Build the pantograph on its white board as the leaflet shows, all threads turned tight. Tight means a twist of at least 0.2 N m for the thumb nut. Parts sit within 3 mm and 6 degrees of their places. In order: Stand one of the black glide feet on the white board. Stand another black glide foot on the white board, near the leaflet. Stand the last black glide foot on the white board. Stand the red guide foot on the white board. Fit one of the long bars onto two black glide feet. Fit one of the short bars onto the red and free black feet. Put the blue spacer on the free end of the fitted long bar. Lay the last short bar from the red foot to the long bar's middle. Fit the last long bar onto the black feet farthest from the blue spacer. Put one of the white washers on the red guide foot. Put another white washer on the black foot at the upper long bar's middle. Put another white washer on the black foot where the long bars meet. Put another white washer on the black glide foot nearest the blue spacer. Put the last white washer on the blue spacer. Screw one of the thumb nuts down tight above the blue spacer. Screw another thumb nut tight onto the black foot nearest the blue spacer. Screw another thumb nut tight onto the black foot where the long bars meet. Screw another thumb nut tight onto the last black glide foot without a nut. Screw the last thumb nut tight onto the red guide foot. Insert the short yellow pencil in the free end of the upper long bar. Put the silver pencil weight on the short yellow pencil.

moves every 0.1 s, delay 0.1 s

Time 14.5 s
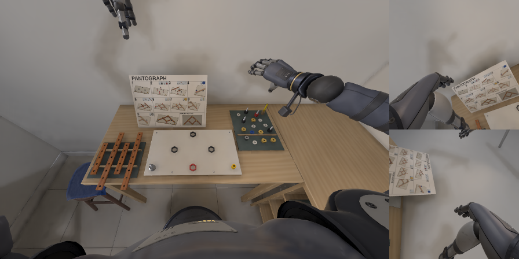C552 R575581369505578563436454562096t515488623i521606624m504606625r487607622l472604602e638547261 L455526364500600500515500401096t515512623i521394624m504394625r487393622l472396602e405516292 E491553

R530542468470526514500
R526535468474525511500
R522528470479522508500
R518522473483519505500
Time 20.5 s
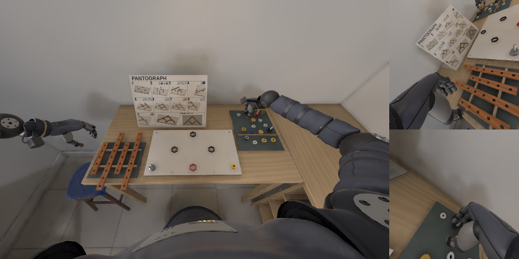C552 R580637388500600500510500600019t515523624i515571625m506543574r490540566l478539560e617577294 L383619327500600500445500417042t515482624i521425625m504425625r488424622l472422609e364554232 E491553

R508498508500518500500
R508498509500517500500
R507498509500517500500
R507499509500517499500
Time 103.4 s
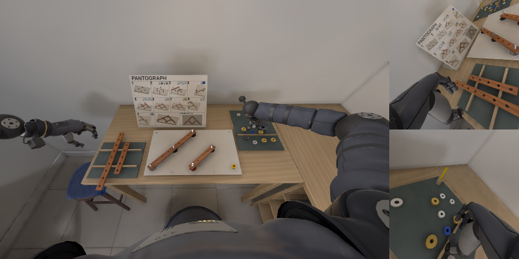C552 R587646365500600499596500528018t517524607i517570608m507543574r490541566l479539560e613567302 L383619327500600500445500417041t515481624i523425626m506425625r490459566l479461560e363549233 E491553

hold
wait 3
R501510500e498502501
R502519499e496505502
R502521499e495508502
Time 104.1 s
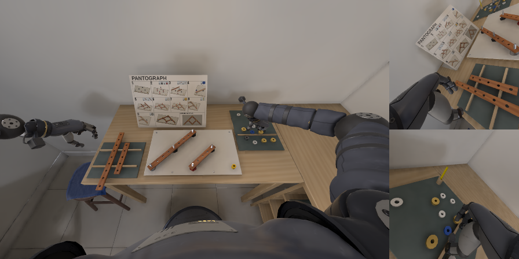C552 R588649364500600499596500528018t517524607i517570608m507543574r490541566l479539560e612568303 L383619327500600500445500417041t515481624i523425626m506425625r490459566l479461560e363549233 E491553

R501518500501500500500e496507501
R500511500
R500506499
hold
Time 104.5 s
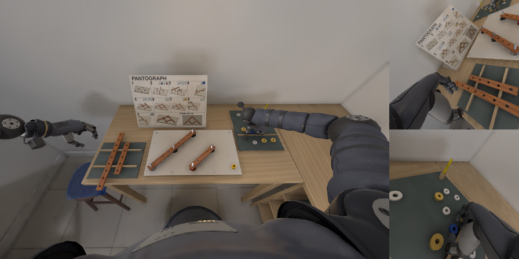C552 R588655365500600501596500528018t517524607i517570607m507543574r490541566l479539560e611570303 L383619327500600500445500417041t515481624i523425626m506425625r490459566l479461560e363549233 E491553

L501500500
Rt500504500i500496501
hold
Rt500504500i500495500
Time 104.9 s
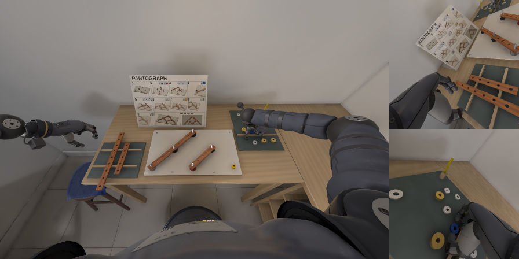C552 R588656364500600500596500528016t518525607i517569608m507543574r490541566l479539560e611570303 L383619327500600500445500417041t515481624i523425626m506425625r490459566l479461560e363549233 E491553

Rt500503500i501495500
Ri501495500
Rt500503500i501495500
Rt499503500
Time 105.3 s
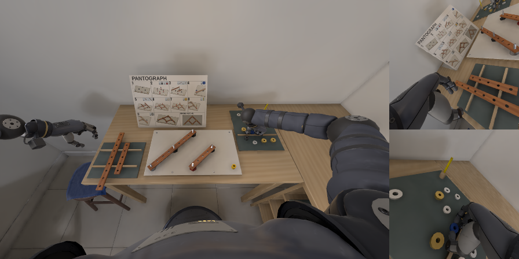C552 R588656364500600500596500528010t518528607i518563608m507543574r490541566l479539560e611570303 L383619327500600500445500417041t515481624i523425626m506425625r490459566l479461560e363549233 E491553

Rt499501499i500498499r500500499
Rt499503498i500496498m500500498r500500497l500501498
Ri501495497m500500497l501500497
Rt500501499i501497498m500500497r500500497
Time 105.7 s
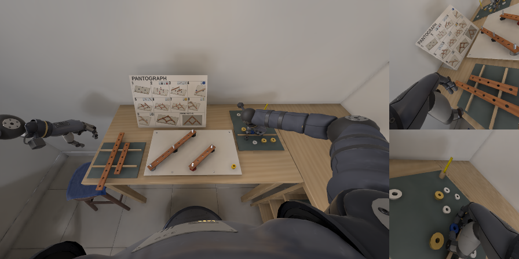C552 R588656364500600500596500528009t518529607i518562608m507543573r490541565l479539559e611570303 L383619327500600500445500417041t515481624i523425626m506425625r490459566l479461560e363549233 E491553

Rm500500497r500500497l500500498
Rt499500499i500497498m500500497r500500497l500500498
Rr500501498l500501498
Ri500498499m500501498
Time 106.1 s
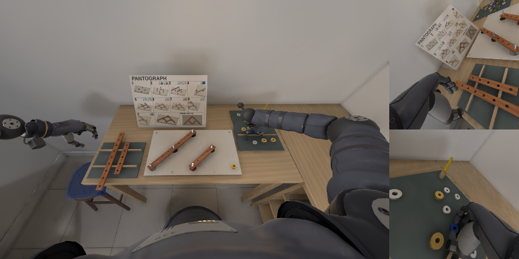C552 R588656364500600500596500528009t518529606i518562608m507543569r490541561l479539555e611570303 L383619327500600500445500417041t515481624i523425626m506425625r490459566l479461560e363549233 E491553

hold
R500496500 L500500500
R500490500
R499480500t500501500i500497499
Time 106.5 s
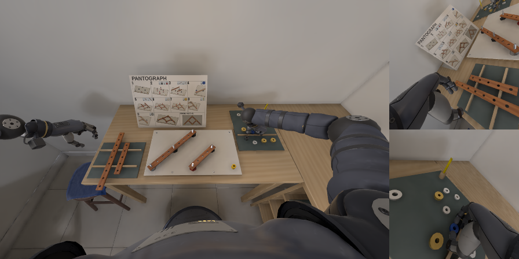C552 R588654364500600500596500528009t517529606i518562608m507544567r490541561l479540555e611570303 L383619327500600500445500417041t515481624i523425626m506425625r490459566l479461560e363549233 E491553

R498471499500499500500
R492462497500498500500
R483458493500497500500e505483500
R470468488500494500500t500502499e499489504
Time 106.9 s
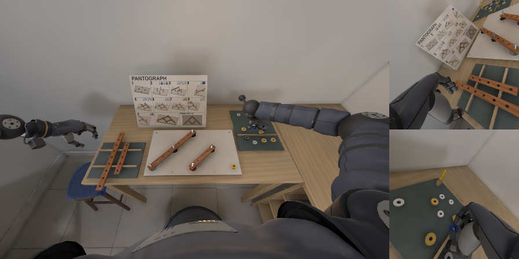C552 R584638363500600501595500531009t518529607i518562608m507544567r490541561l479540555e615563302 L383619327500600500445500417041t515481624i523425626m506425625r490459566l479461560e363549233 E491553

R459481484499492500500i501496499r500500499e492496509
R453492482499492499500t501503498i501496498m500500499r500501498l500501499e486502513
R451498481500491500500t500502498m500500498l500501498e481507515
R451501480500491500500i500496498e479507516
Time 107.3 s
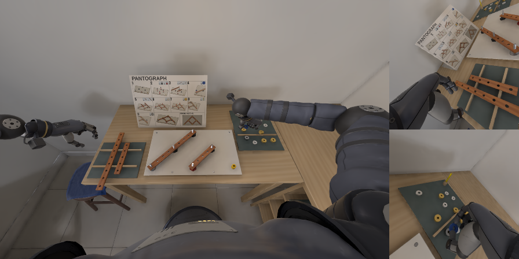C552 R564633355500600500590500543009t519529607i518562608m507544567r490542559l479541554e609564307 L383619327500600500445500417041t515481624i523425626m506425625r490459566l479461560e363549233 E491553

R452501480500491500500t499501499m499500500l500499500
R451500481500491500500i500496499m500500501r500500501
R451500480499491500500l500500501
R451500481499491501500m500500501e468508516
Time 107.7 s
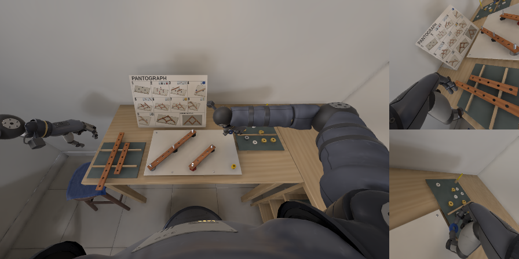C552 R543633346501600500584499555009t518529607i518562608m506544567r490542559l478540554e597568314 L383619327500600500445500417041t515481624i523425626m506425625r490459566l479461560e363549233 E491553

R451500481500491501500e464500518
R452499480500491500500e460494519
R452499480500491500500e455488519
R451500481500490500500e452485517
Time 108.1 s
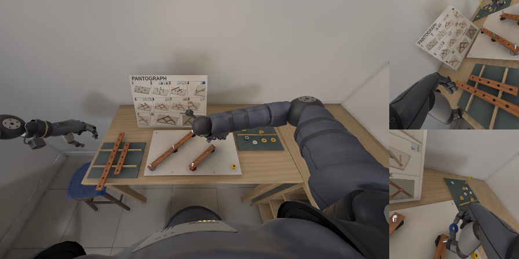C552 R521633337500600501575499566009t518529607i518562609m506544567r490542560l478541554e579566322 L383619327500600500445500417041t515481624i523425626m506425625r490459566l479461560e363549233 E491553

R452500481499491500500e452490512
R452500481499491500500
R452500480500491500500
R452500480500491501500
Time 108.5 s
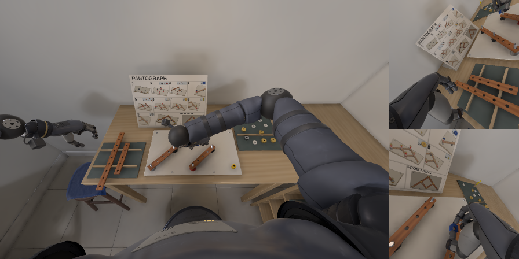C552 R499633328501600500565499576009t518529607i518562609m506544567r490542560l478541554e558566325 L383620327500600500445500417041t515481624i523425626m506425625r490459566l479461560e363549233 E491553

R452499481500491501500
R452499481500491500500
R451500480500490500500e458510490
R451500480500490501500e461522484
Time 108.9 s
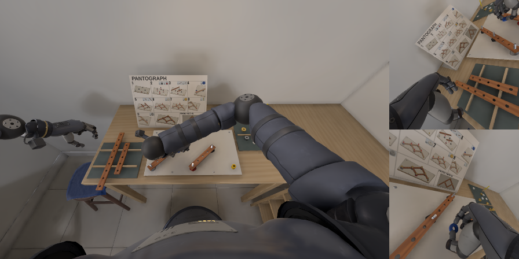C552 R478633320501600500553499585009t518529607i518562609m506544567r490542560l478541554e538569322 L383620327500600500445500417041t515481624i523425626m506425625r490459566l479461560e363549233 E491553

R452500480500491501500e464527480
R454500481500491500500i501496498e463519479
R456501483500492500500t500502498i501495497e465514479
R466503487500494501500t500503498m500500499r499500499l500500499e474510483
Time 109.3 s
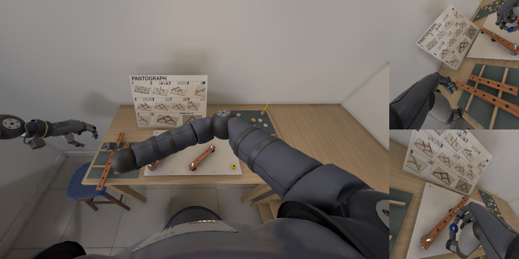C552 R457633311501600500542500591009t518529607i518562608m506544567r490542560l478541554e521578313 L383619327500600500445500417041t515481624i523425626m506425625r490459566l479461560e363549233 E491553

R479503491500496501500i501494497m500500498r499500498l500501498e484505489
R490503496501497501500i501495497m500500497r500501497e494504494
R497504498t500501499i501496498m500500499r500500499e498507495
R499503499m500500501r500500501l501499501e501508496
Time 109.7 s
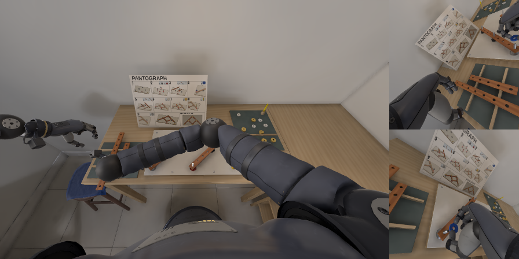C552 R450634309500600500537499593009t518529607i518562608m506544565r490543557l478542552e517581309 L383619327500600500445500417041t515481624i523425626m506425625r490459566l479461560e363549233 E491553

R500502500t499501499m500500502r500499502e501507497
Rm500500502l501499502
hold
hold
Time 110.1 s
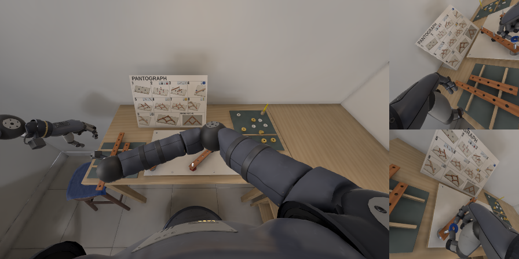C552 R450635309500600500537500593009t518529607i518562608m506544567r490542559l479540554e518583308 L383620327500600500445500417041t515481624i523425626m506425625r490459566l479461560e364549233 E491553

hold
hold
R501506500
R501512500499500500500
R501512500
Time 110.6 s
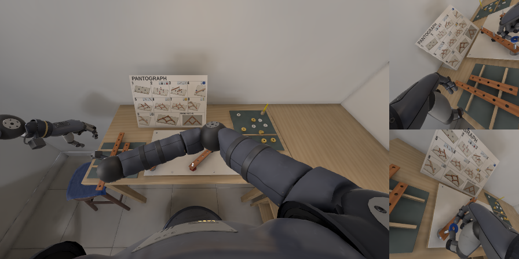C552 R451637309500600500537500593009t518529607i518562608m506544567r490542560l479540554e518584308 L383619327500600500445500417041t515481624i523425626m506425625r490459566l479461560e364549233 E491553

R501509500e502509496
R500506500e502511495
R500504500e501509495
R501504500
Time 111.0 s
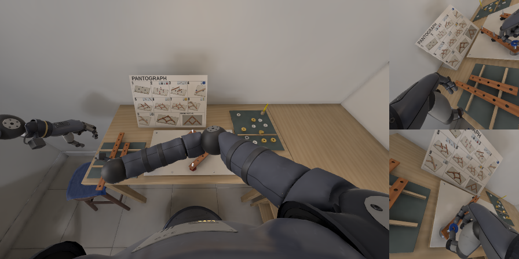C552 R451640309500600500537500593009t518529607i518562608m506544567r490542560l479540554e518588306 L383619327500600500445500417041t515481624i523425626m506425625r490459566l479461560e363548233 E491553

R501504500
R500503500
R500503500
hold
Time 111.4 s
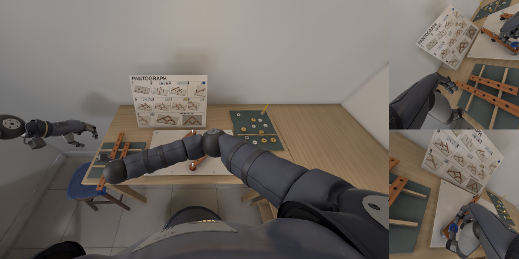C552 R451642309500600500537500593009t518529607i518562608m506544567r490542560l479540554e519589305 L383620327500600500445500417041t515481624i523425626m506425625r490459566l479461560e363549233 E491553

hold
hold
R500503500
R500506500e501508496
R500506499e501511494
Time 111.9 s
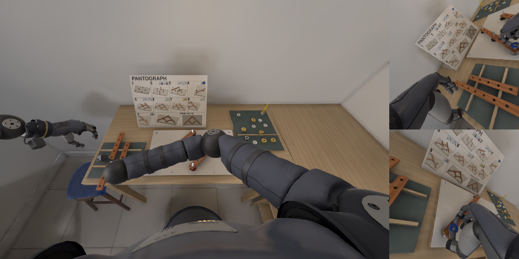C552 R451643309500600500537500593009t518529607i518562608m506544567r490542560l479540554e519590305 L383619327500600500445500417041t515481624i523425626m506425625r490459566l479461560e363549233 E491553

R500506499e501509494
R500506500t500502498i500497499m500500501r500500501
R501505500t500501499i500498499
R501503500i500499500m500499500r500499500
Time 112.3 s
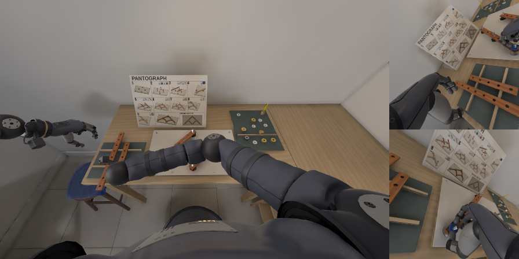C552 R451646309500600500537500593009t518529607i518562608m506544567r490542560l479540554e519593303 L383619327500600500445500417041t515481624i523425626m506425625r490459566l479461560e363549233 E491553

R500501500t500499500i500501500m500500499r500500499
Rt500497501i500502500
Rt500496501i500504500
Rt499495501i499505500m500500501
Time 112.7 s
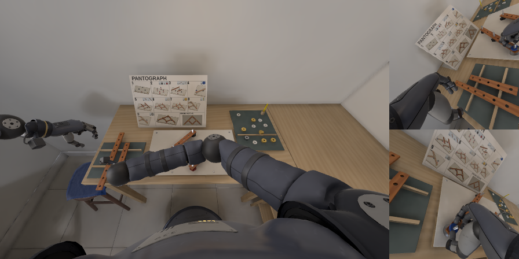C552 R451647309500600500537500593011t518527607i518563608m506544567r490542560l479540554e519593303 L383619327500600500445500417041t515481624i523425626m506425625r490459566l479461560e363549233 E491553

Rt499496500i499507500m500500504r500500502l500500502
Rt499498499m500499505r500500503l500498503
Rm500500505r500501503
Rr500500502l500499503
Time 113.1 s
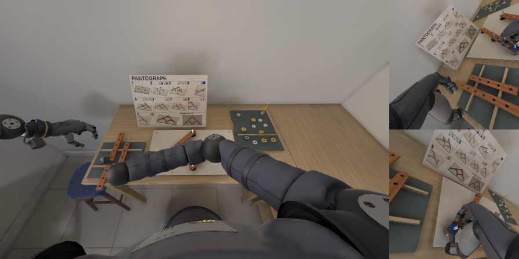C552 R451647309500600500537500593019t517523607i517571608m506543571r490541562l479539556e519593303 L383619327500600500445500417041t515481624i523425626m506425625r490459566l479461560e363549233 E491553

Rm500500502r500500502
hold
Rm500500501r500500502l501500501
Rr500499501
hold
R500498500r500499501 Lt500495500i500505500m500504500
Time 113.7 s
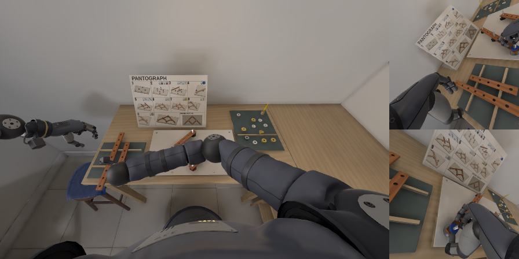C552 R451647309500600500537500593019t517523607i517571608m506544574r490541565l479539559e519593303 L383619327500600500445500417041t515481624i523425626m506425625r490459566l479461560e363549233 E491553

R500492500 L502501499500502500500i500503499m500502499
R502484501t499496500i499504500 L505502499500505500500t501487498i500507499m500505499r500500498l500499498
R510475504500499500500t499495500i499504499e509489513 L509504499500509500500t500498500i500502500m500501500r500501500l500499500
R521468509500497500500e517476526 L513506498500513500500t501492498i500506499m500505499r500500499l500499499
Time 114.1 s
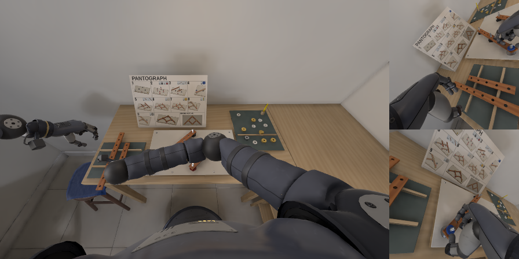C552 R453640309500600500537500593023t516520607i516574608m506544574r490540566l479539559e521590306 L385621327500600500438500421027t516472623i523431625m506429625r490460565l478461559e364549235 E491553

R534474516500495500500e532475531 L516507497500515500500t499504501i500499500m500501501r500500501l501500501e501499511
R545484520500493500500 L517508497500517500500r500500501
R549491522500492500500e553482525 L517508497500517500500
R550494522500492499500e554475523 L517508496499517500500m500499500
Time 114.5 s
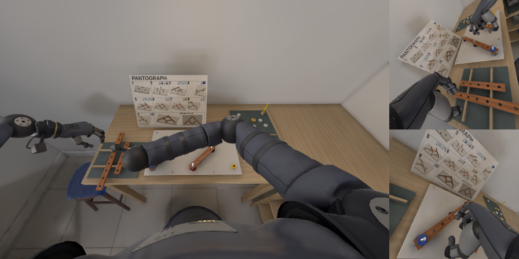C552 R470631317499600500527500596026t516518607i516575607m506544574r490540566l479539559e540581318 L392624325500600500421500439030t515475624i523430625m506430625r490460566l479461559e364549239 E491553

R550495522499492499500e557478516 L516508496499517500500t500501500
R549495522499492500500e560482509 L516508496500517500500
R549495522500492500500 L516508497500517499500
R550495522500492499500 L516509496500517500500
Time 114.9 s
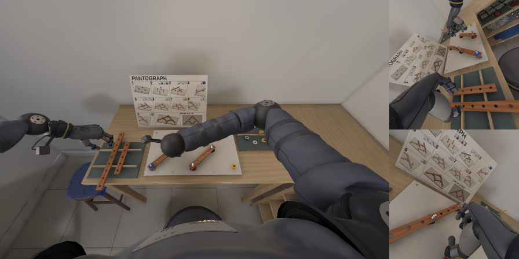C552 R492629327500600500515500599026t516518607i516575607m506544574r490540566l479539559e566572323 L399628324500600500408500462031t515476624i523430625m506430625r490460566l479461559e365550246 E491553

R550495522500492500500 L517510496500517500500
R550495522500492500500 L516511496500517500500
R550495522500492500500 L515513497500516500500
R549495522500493500500 L515515497500515500500
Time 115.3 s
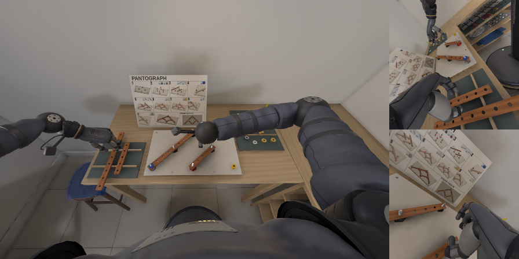C552 R514627337500600500502500600026t516518607i516575607m506544574r490540566l479539559e594565316 L406633322500600500401500487031t515476624i523430625m506430625r490460566l479461559e367553253 E491553

R549496522500493500500 L511514498500511500500
R550496523500492500500 L506513499500506500500e504502510
R550495523500492500500 L502509499
R550495522500492500500 L500505499
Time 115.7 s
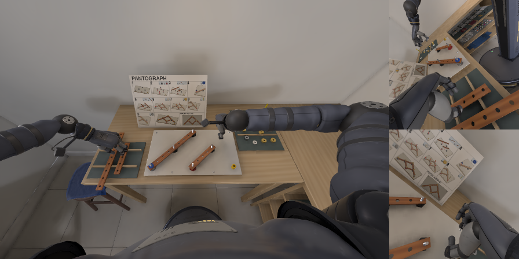C552 R536625348500600500490500600026t516518607i516575607m506544574r490540566l479539559e615559302 L409638322500600500400500498031t515476624i523430625m506430625r490460566l479461559e369554257 E491553

R549495521500492500500e530484467 L500504499
R549494522500492500500 L500502500
R549495522500492500500
R550495522501492500500
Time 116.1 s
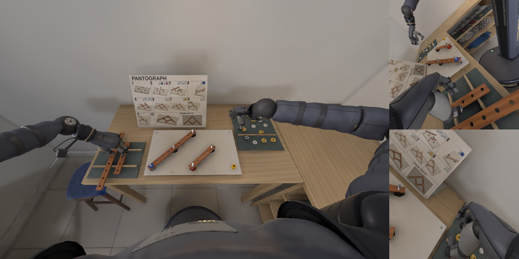C552 R558623357500600499478501598026t516518607i516575607m506544574r490540566l479539559e627553288 L409640322500600500400500498031t515476624i523430625m506430625r490460566l479461559e369555258 E491553

R550495522501492500500
R550495522500492500500
R549496522500492499500
R546496522500492499500
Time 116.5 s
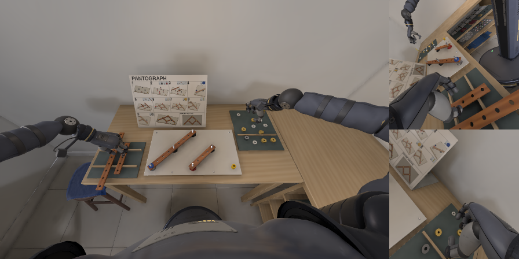C552 R580621368500600500467500594026t516518607i516575607m506544574r490540566l479539559e631551280 L409639322500600500400500498031t515476624i523430625m506430625r490460566l479461559e369555258 E491553

R536498517500494500500
R525501511501496500500
R514504505
R505504502500499500500
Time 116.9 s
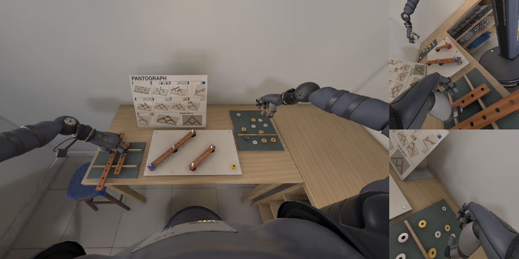C552 R593621373500600500461500592026t516518607i516575607m506544574r490540566l479539559e632552280 L409639322500600500400500498031t515476624i523430625m506430625r490460566l479461559e369555258 E491553

R501503500
R500502500
hold
hold
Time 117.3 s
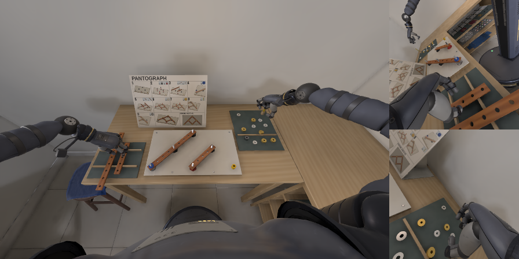C552 R593622373500600500460500592026t516518607i516575607m506544574r490540566l479539559e631552280 L409639322500600500400500498031t515476624i523430625m506430625r490460566l479461559e369555258 E491553

hold
L500510500500501500500
L501520500
L501521500
L501517500
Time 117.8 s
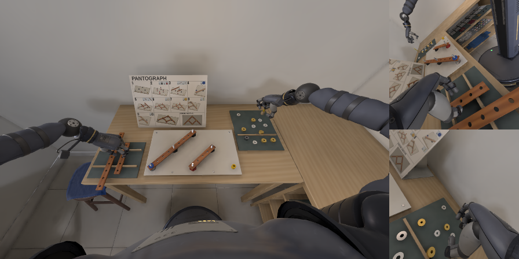C552 R593622373500600500460500592026t516518607i516575607m506544574r490540566l479539559e631552280 L410645322500600499400500499031t515476624i523430625m506430625r490460566l479461559e370558260 E491553

L500512500
L500506500
L500502500
hold
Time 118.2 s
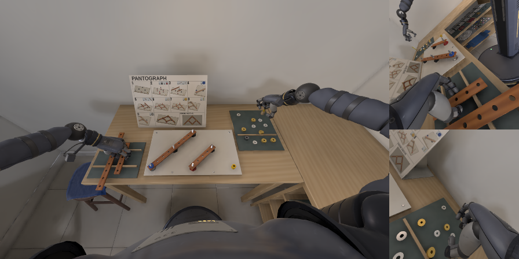C552 R593622373500600500460500592026t516518607i516575607m506544574r490540566l479539559e631552280 L410649322500600500400500499031t515476624i523430625m506430625r490460566l479461559e371560261 E491553

Lt500496500i500503500m500504500
Lt500495500i500510500m500510500
Lt500495500m500505500
Lt500498500i500504500m500505500
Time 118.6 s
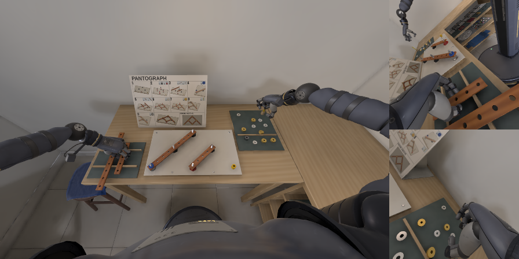C552 R593622373500600500460500592026t516518607i516575607m506544574r490540566l479539559e631552280 L410649322500600500400500499023t515474625i524436626m506436626r490460566l479461559e371560261 E491553

Lt501493498i500500499m500501499
Lt502483495i499503498m500506497r500500498l500500498
Lt503475492i499509497m499510495r500500497
Lt502476492i498511496m499512495l500500497
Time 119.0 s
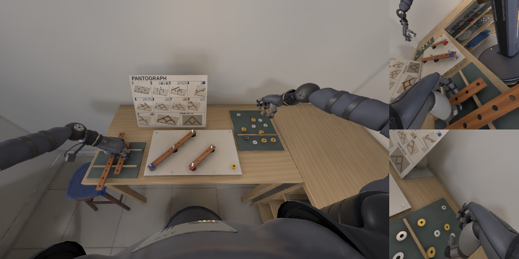C552 R593622373500600500460500592026t516518607i516575607m506544574r490540566l479539559e631552280 L410649322500600500400500499021t515471624i524435625m506435625r490460564l479461558e371560261 E491553

Li498512496r500500497
Lr500500497l501499498
Lr500500497l501499498
Lr500500497l501499498
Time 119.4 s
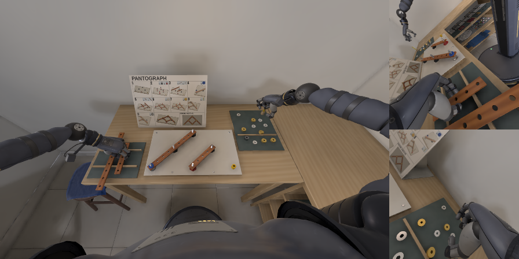C552 R593622373500600500460500592026t516518607i516575607m506544574r490540566l479539559e631552280 L410649322500600500400500499020t515471624i523435625m506436625r491460560l479460555e371560261 E491553

Ll500500498
Lr500499497l500500498
L500496500
L500490500l500499498
L500480500
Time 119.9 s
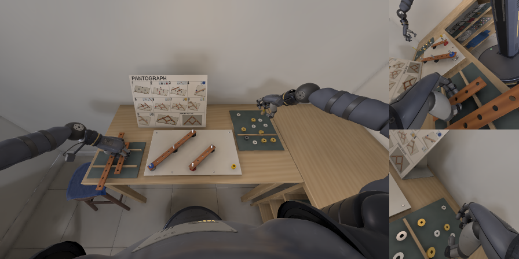C552 R593622373500600500460500592026t516518607i516575607m506544574r490540566l479539559e631552280 L410647322500600500400500499020t515471624i523435625m506436625r491459557l479459552e371559260 E491553

L502471499r499499499e495486492
L511463499500497500500e494480490
Re500496502 L522460499500493500500
L536470500500490500500r500499499l500499499
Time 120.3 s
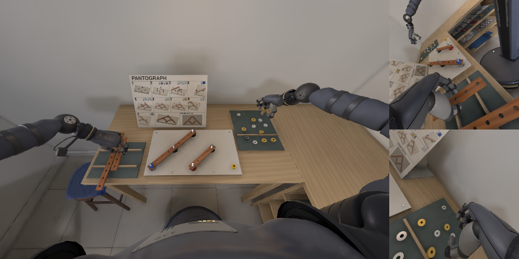C552 R593622373500600500460500592026t516518607i516575607m506544574r490540566l479539559e631551281 L415632322500600500400500494020t515471624i523435625m506436625r490458557l479459552e368551256 E491553

L546484500500487499500
L551494500500485499500
L552498500500484500500e506493516
L553500499500484500500e511489524
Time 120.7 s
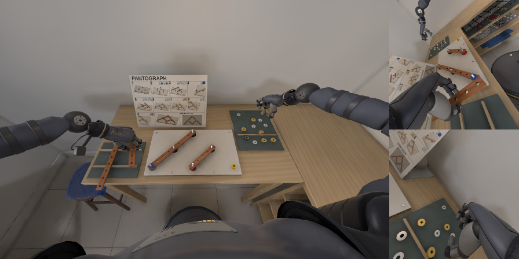C552 R593622373500600500460500592026t516518607i516575607m506544574r490540566l479539559e631551281 L436628322500600500404500472020t515471624i523435625m506436625r490458556l478458551e370549260 E491553

L552500499500485500500e515484530
L549500499500486499500e517487531
L545500499500486499500e517502527
Re500502499 L546500499499486500500e515519523
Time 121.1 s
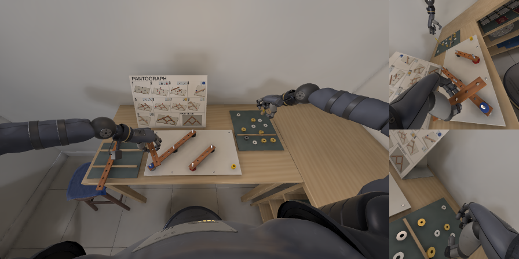C552 R593622373500600500460500592026t516518607i516575607m506544574r490540566l479539559e631551281 L458628321500600500412500453020t515471624i523435625m506436625r490458556l478458551e376545273 E491553

Re500501499 L549500499500485500500t501477492r500499500e519527526
L550501500501484500500
L550503501501484499500
L540507501501487499500
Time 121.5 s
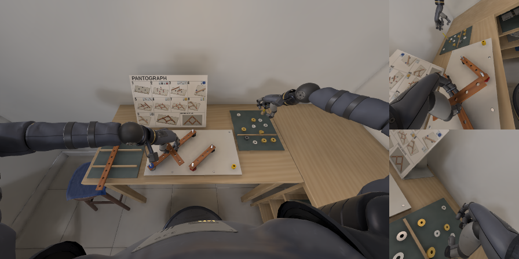C552 R593622373500600500460500592026t516518607i516575607m506544574r490540566l479539559e631551281 L481629321500600500425500434020t514471624i523436625m506436625r490457556l478458551e388557285 E491553

L524510500500492499500
L511510500
L503508499500499500500
L499505500
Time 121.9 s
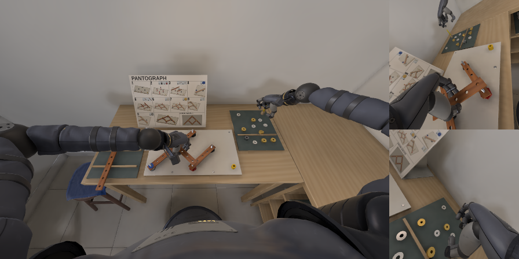C552 R593622373500600500460500592026t516518607i516575607m506544574r490540566l479539559e631551281 L488633321500600500430500429020t514471624i523436625m506436625r490457556l478458551e393564289 E491553

L499502500501500500500
L500501500
hold
hold
